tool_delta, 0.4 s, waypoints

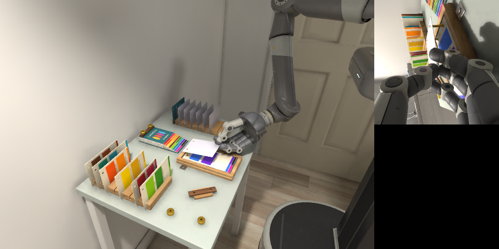R 122 528 722, -89 34 -30, 36 93 2, 0, tips 0 -7 174, 30 -3 173, 0 11 179, -30 -3 174. Base. Camera 599, 0 53 85, 100 1 0

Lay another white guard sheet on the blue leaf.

R502506505491498508500t500513493i500501500m500478490r500501500 B500500500
